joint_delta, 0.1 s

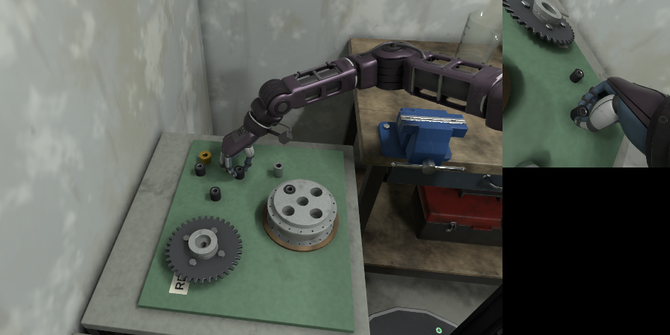R joints 71 53 -80 80 79 -46 1, 595 -250 41, -1 0 -100, 90 43 -1, 17, tips 13 22 104, 20 51 106, 5 52 105, -9 33 54, -18 33 48. Torso joints 671. Base. Camera 482 349 693, 9 -68 -73, -99 -12 -1

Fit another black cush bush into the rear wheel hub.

R500500500500500500500485t502516496i498491497m500493497r500500498l501501498 B500500500
